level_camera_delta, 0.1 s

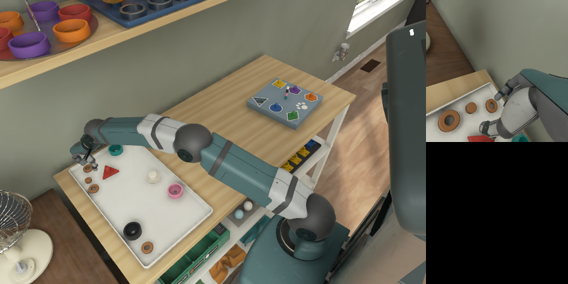R -476 812 668, 1 100 0, -91 1 42, 30, tips 15 15 124, 15 78 125, 6 43 74. Base. Camera 898, -1 72 69, 100 2 0

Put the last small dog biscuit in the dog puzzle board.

R481520489500498501499t500500500i500500500m500500500 B500500500
